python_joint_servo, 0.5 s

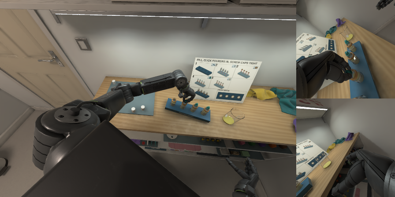R joints -35 28 -2 121 -43 -21 147, 411 -272 919, 77 54 -34, 57 -82 -1, 81, tips 13 -10 103, 18 89 104, 4 90 105, -11 90 102, -24 88 86. L joints 50 28 -53 88 58 -66 -8, 566 67 960, -2 3 -100, -61 79 3, 7, tips 13 -27 105, 20 -46 105, 5 -48 104, -8 -35 48, -18 -35 44. Torso joints 812. Base. Head 36 52. Camera 113 43 1475, 50 36 -79, 59 -81 0
right.servo_j([-0.614, 0.492, -0.027, 2.112, -0.744, -0.358, 2.558])
right.gripper.move(0.081)
right.move_thumb(0.013, -0.010, 0.103)
right.move_index(0.018, 0.089, 0.104)
right.move_middle(0.004, 0.090, 0.105)
right.move_ring(-0.011, 0.090, 0.102)
right.move_little(-0.024, 0.088, 0.086)
left.servo_j([0.865, 0.488, -0.931, 1.536, 1.014, -1.154, -0.141])
left.gripper.move(0.007)
left.move_thumb(0.013, -0.027, 0.105)
left.move_index(0.020, -0.046, 0.105)
left.move_middle(0.005, -0.048, 0.104)
left.move_ring(-0.008, -0.035, 0.048)
left.move_little(-0.018, -0.035, 0.044)
torso.move(0.812)
base.move(0.000, 0.000, 0.000)
head.move(0.626, 0.910)

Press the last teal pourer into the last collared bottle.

right.servo_j([-0.615, 0.490, -0.026, 2.111, -0.746, -0.356, 2.558])
left.servo_j([0.938, 0.537, -0.921, 1.614, 1.078, -1.234, -0.093])
left.gripper.move(0.026)
left.move_thumb(0.013, -0.019, 0.104)
left.move_index(0.020, -0.058, 0.105)
left.move_middle(0.005, -0.059, 0.104)
left.move_ring(-0.008, -0.035, 0.050)
left.move_little(-0.018, -0.035, 0.045)
